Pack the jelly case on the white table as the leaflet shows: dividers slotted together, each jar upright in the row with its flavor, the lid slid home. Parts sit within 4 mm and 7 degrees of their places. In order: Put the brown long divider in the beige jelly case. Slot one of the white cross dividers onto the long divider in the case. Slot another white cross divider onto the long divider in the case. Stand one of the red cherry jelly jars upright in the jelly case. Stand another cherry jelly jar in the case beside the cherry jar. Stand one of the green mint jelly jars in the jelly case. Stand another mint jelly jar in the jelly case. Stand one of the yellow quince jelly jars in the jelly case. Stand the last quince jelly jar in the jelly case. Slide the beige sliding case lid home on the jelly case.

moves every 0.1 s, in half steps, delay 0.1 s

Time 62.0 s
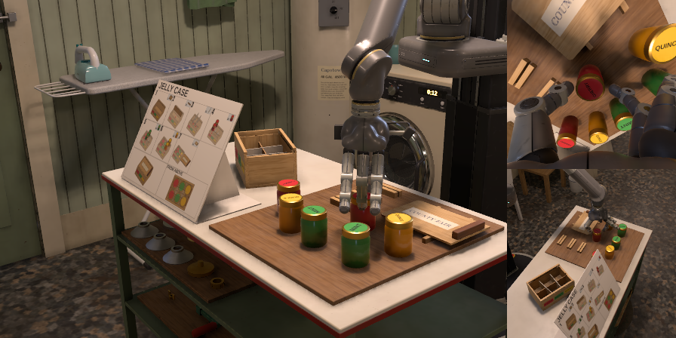C519 R557629573499600497477497403063t500456676i530622659m500542678r470623658e595496637

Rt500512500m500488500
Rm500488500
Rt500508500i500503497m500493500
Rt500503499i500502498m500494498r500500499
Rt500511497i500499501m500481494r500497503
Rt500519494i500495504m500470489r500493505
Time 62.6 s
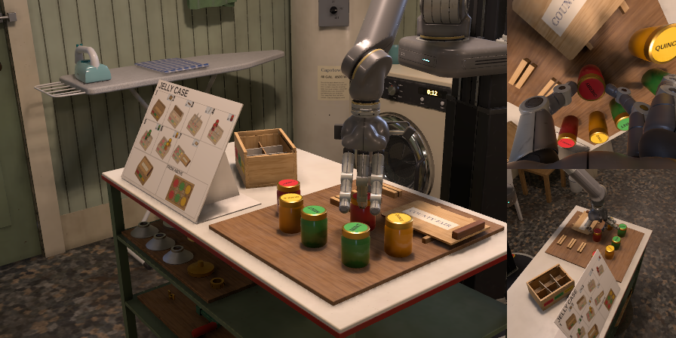C519 R557629573499600497477497403049t500463676i530621660m500535679r470623659e595496637

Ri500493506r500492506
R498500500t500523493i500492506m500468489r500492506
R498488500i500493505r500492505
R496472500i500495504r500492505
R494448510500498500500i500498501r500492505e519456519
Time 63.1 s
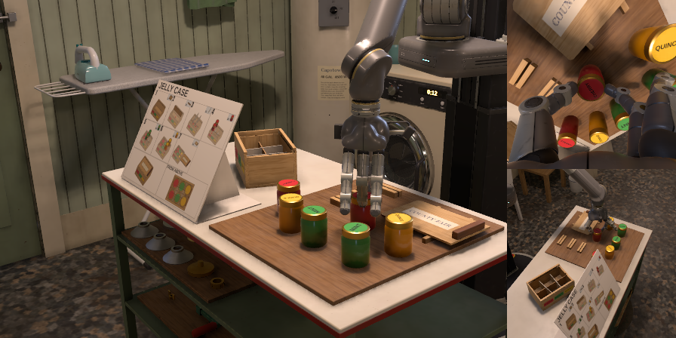C519 R557628573499600497477497403046t500464676i530610669m500533677r470612667e595495637

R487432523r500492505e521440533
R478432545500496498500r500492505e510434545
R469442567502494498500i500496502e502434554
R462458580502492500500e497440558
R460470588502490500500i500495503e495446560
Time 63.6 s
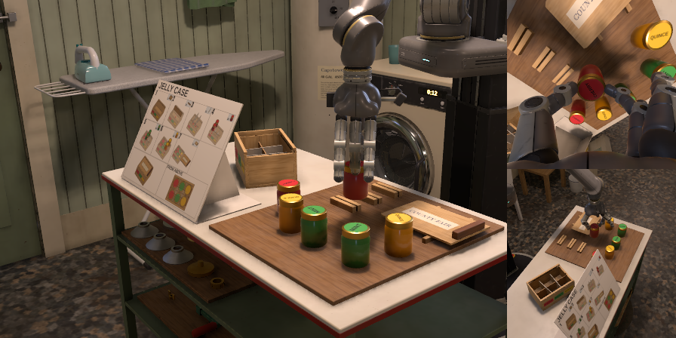C519 R553612583499600497481497402046t500464676i530607670m500533677r470600674e596482647

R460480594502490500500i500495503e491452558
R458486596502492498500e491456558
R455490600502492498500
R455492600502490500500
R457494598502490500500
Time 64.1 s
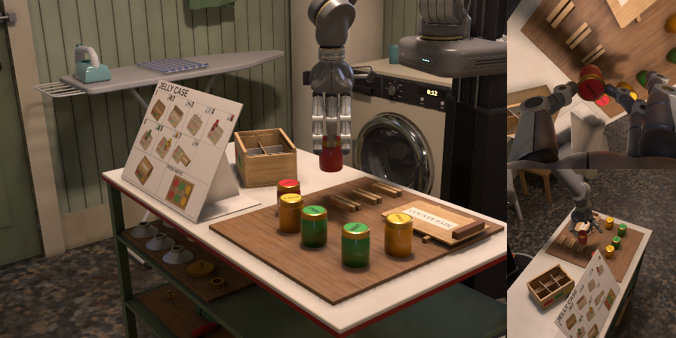C519 R542606610500600497490497401046t500464676i530601674m500533677r470599675e591471662

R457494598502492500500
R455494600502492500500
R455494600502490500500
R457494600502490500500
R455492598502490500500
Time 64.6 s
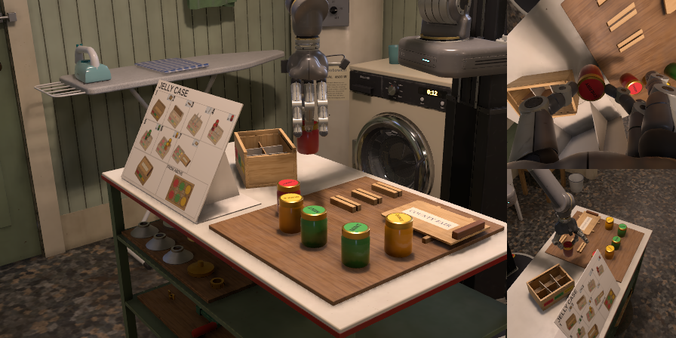C519 R530603638499600497499497400046t500464676i530600674m500533677r470599675e587465677

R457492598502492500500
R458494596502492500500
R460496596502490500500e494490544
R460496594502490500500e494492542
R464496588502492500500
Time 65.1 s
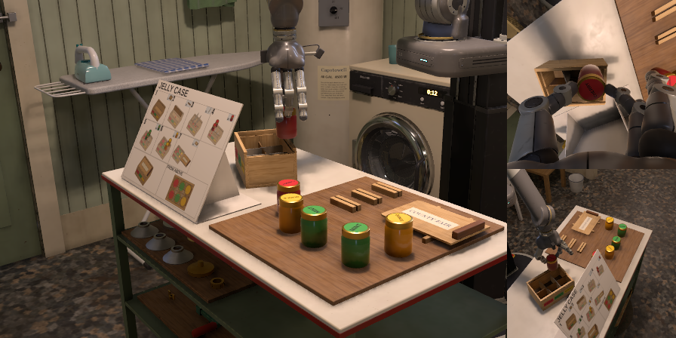C519 R518601667500600498509498400046t500464676i530600674m500533677r470599675e583462690

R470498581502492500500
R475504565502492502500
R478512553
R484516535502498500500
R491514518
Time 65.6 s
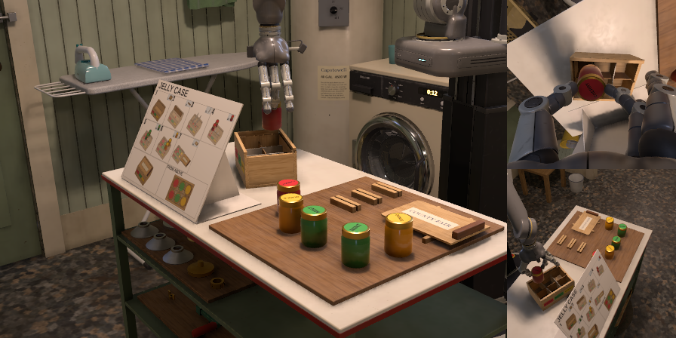C519 R510602689499600498516498401046t500464676i530600674m500533677r470599675e579463699

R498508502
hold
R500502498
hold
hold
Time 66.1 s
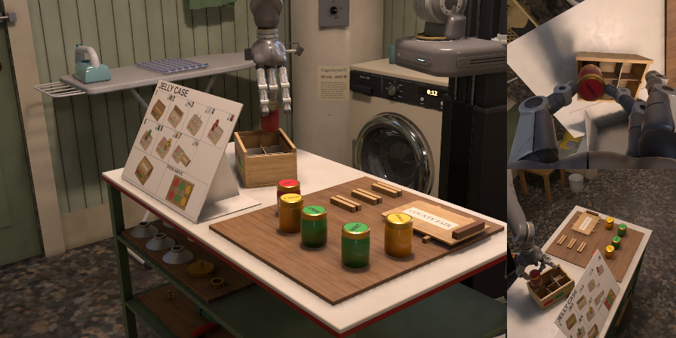C519 R508604691500600499516499401046t500464676i530600674m500533677r470599675e578464700

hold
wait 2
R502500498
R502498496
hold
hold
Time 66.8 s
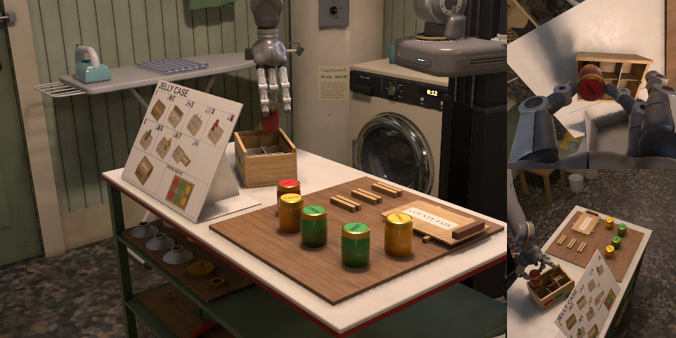C519 R509604691500600499516499401046t500464676i530600674m500533677r470599675e578464700

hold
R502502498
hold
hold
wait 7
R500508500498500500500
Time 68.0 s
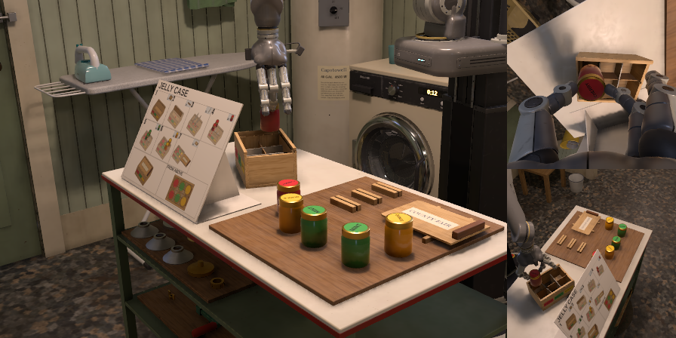C519 R509604691500600499516499401046t500464676i530600674m500533677r470599675e578464700

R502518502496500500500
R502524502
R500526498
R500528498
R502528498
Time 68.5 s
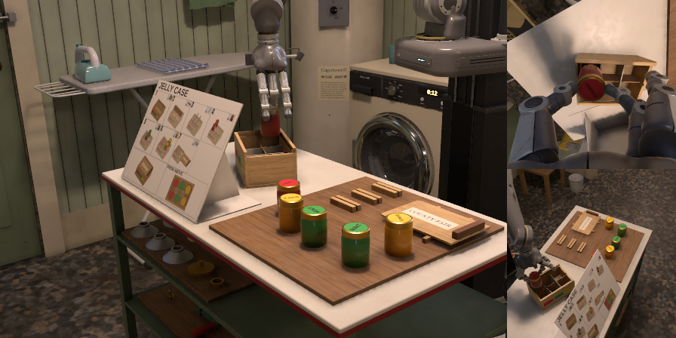C519 R509608692500600497516497401046t500464676i530600674m500533677r470599675e575466701

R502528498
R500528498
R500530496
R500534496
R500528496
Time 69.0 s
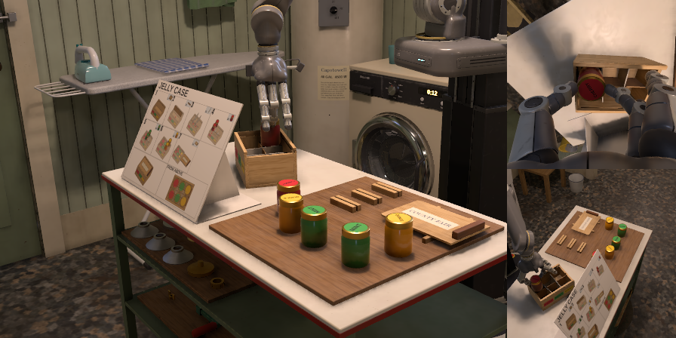C519 R509616692500600497516497401046t500464676i530600674m500533677r470599675e570470700

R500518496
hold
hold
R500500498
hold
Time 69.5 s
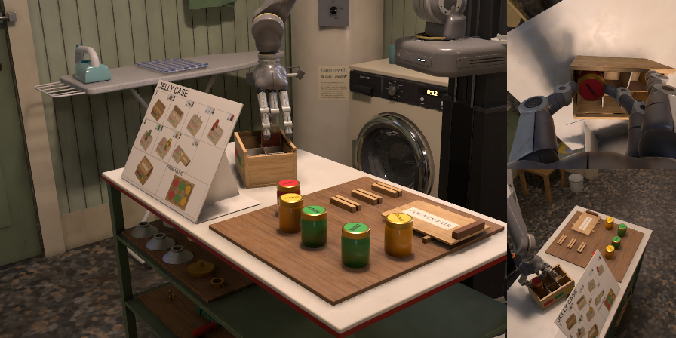C519 R509621691500600497516497401046t500464676i530600674m500533677r470599675e568472700

R500502498t500517495m500476493
Rt500506499m500492499
Rt500499500m500501500
Rt500498500m500502500
Rt500498500
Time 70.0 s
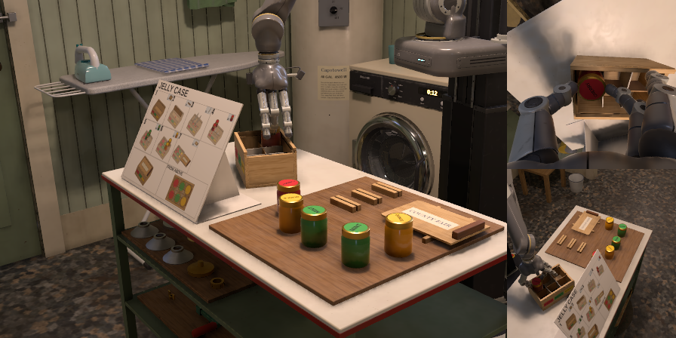C519 R509621691500600497516497401049t500463676i530600674m500535678r470599675e568472700

Ri500503498r500503498
Ri500513492m500501500r500514491
R500492496t500499500i500515491m500501500r500519487
R502480492500498500500i500515490r500519487
R503476472500492500500i500510493m500501500r500514490
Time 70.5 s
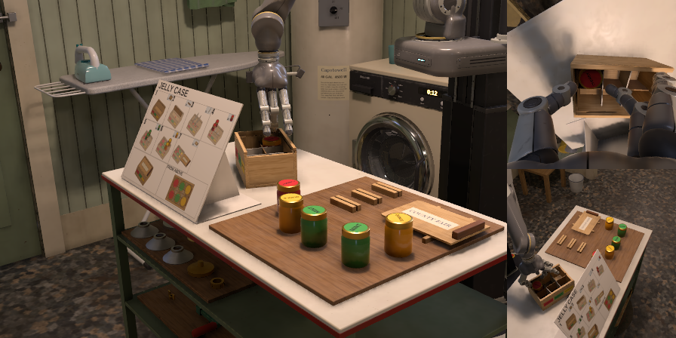C519 R509619691500600497517497401051t500462676i530613667m500536678r470612666e568471700

R506480448500488500500i500505496r500508493
R506488422500482500500i500505496r500504496
R508496402502476500500i500505496r500502498e502506466
R509504396502474500500i500505495r500502498e498512460
R509508392500474500500
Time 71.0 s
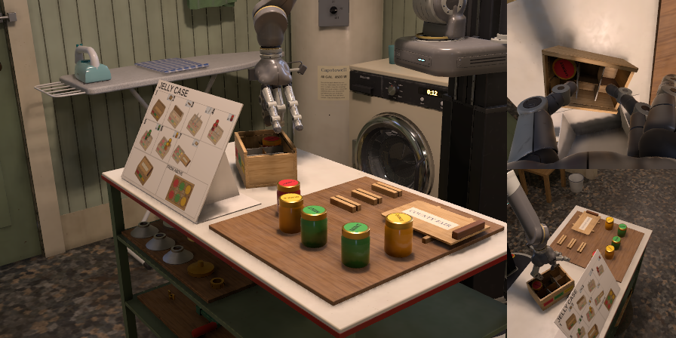C519 R511615673500600497533497406052t500461676i530621660m500537678r470624657e572470693

R509510394500474500500
R509512396500474500500
R509514394500474500500i500501499
R509514394500474500500
R509512394500472500500
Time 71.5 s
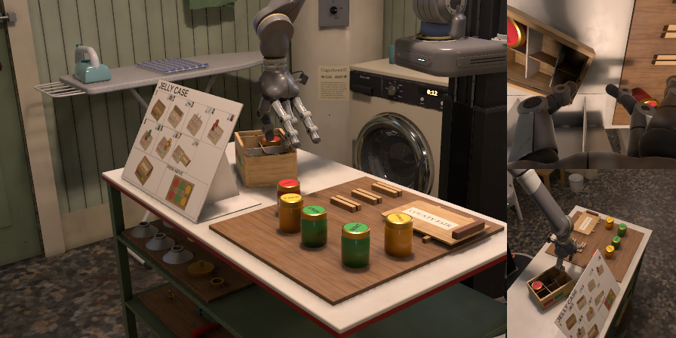C519 R513617644501600498556497417052t500461676i530624657m500537678r470624657e570476680

R509512396500474502500
R509514394500474502500
R509514394500474500500e498532462
R509512400500476500500
R508512410500478502500
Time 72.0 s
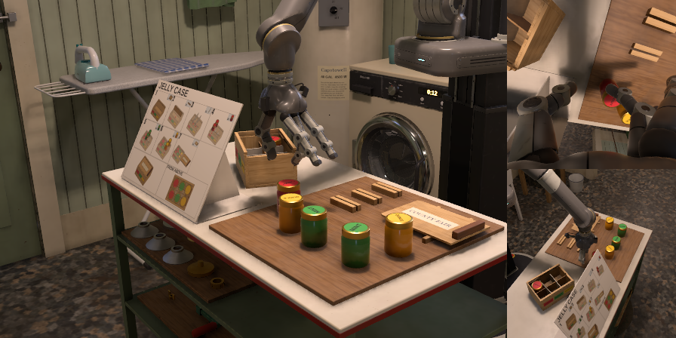C519 R515620615502600499575498434052t500461676i530624657m500537678r470624657e569486666

R505510426500480502500
R503508442498486500500
R498508462498490500500
R495506480
R492506494
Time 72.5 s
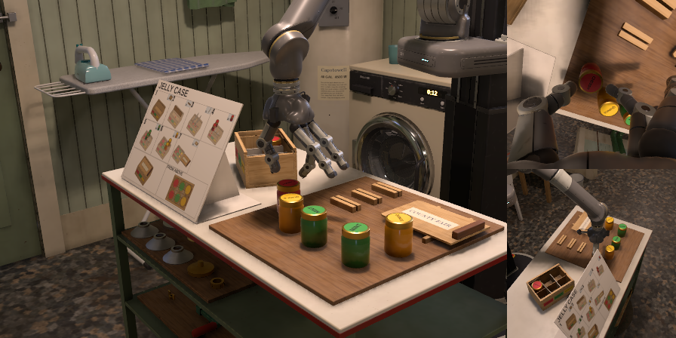C519 R518621598501600499584499446052t500461676i530624657m500537678r470624657e569495658

hold
hold
R498504496500498500500
hold
hold
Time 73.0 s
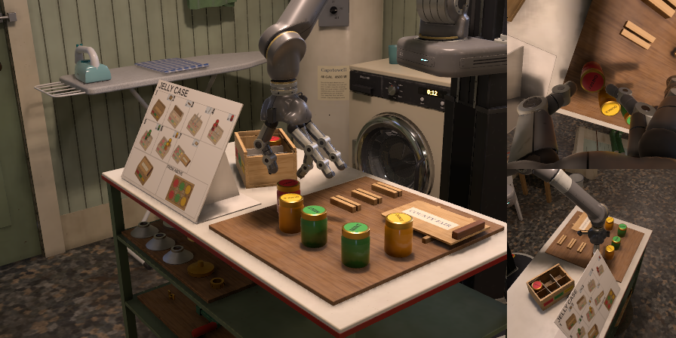C519 R516622599501600498584498446052t500461676i530624657m500537678r470624657e568496658

hold
hold
hold
hold
hold
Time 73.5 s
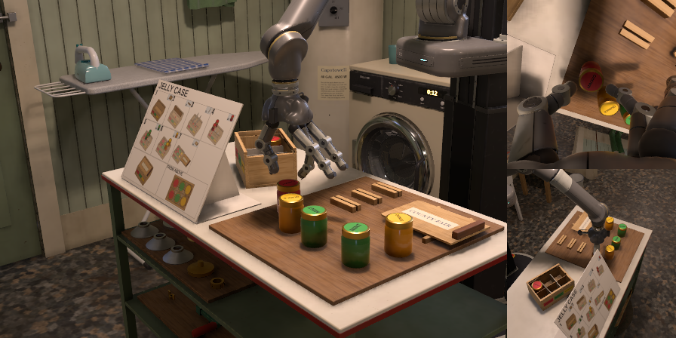C519 R517622598501600499584499446052t500461676i530624657m500537678r470624657e569496657

R496506498
hold
hold
hold
hold
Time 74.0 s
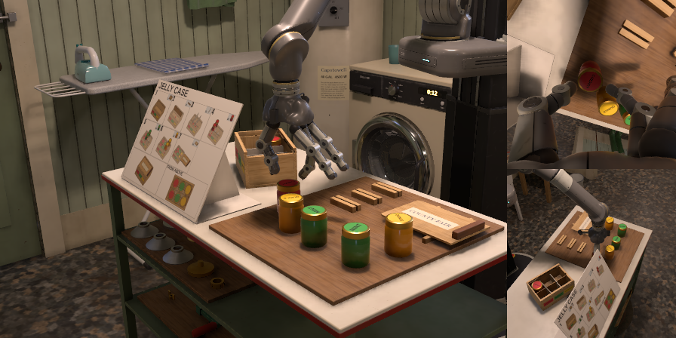C519 R517622598501600499584499446052t500461676i530624657m500537678r470624657e568496658

R498512498500500498500t500494500m500506500
R498522496
R498532496500502498500
R498536496
R498528496
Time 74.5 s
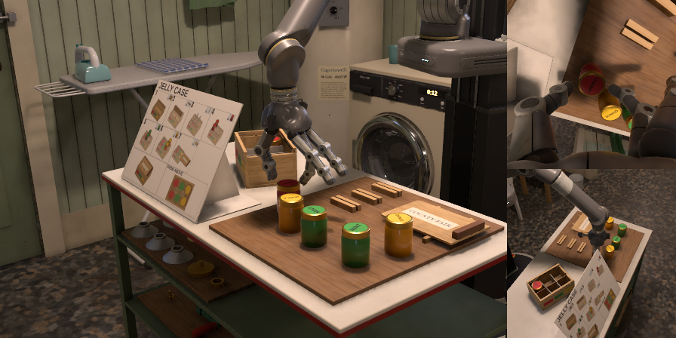C519 R516627598502600498584497445062t500456676i530624657m500542678r470624657e567499657

R498520498
hold
hold
hold
hold
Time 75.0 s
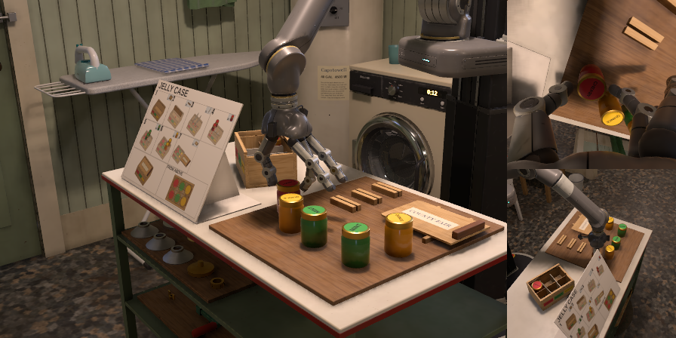C519 R517629598502600498584497445063t500456676i530624657m500542678r470624657e566501657

hold
R496504498
hold
hold
R498504498
hold
